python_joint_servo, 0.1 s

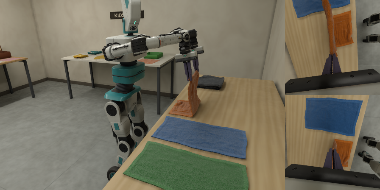R joints 105 25 -95 85 93 -86 -32, 550 -102 1062, 21 1 -98, -98 -3 -21, 5. L joints 105 29 -94 88 -88 88 -28, 543 125 1063, 20 1 -98, -98 -3 -20, 4. Torso joints 401. Base. Camera 847 -1324 1436, -43 83 -36, 89 45 -3
right.servo_j([1.825, 0.437, -1.649, 1.491, 1.620, -1.509, -0.551])
right.gripper.move(0.005)
left.servo_j([1.826, 0.498, -1.645, 1.542, -1.529, 1.529, -0.495])
left.gripper.move(0.004)
torso.move(0.401)
base.move(0.000, 0.000, 0.000)

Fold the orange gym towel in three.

right.servo_j([1.806, 0.455, -1.651, 1.535, 1.624, -1.507, -0.525])
right.gripper.move(0.000)
left.servo_j([1.808, 0.512, -1.651, 1.584, -1.524, 1.528, -0.468])
left.gripper.move(0.000)
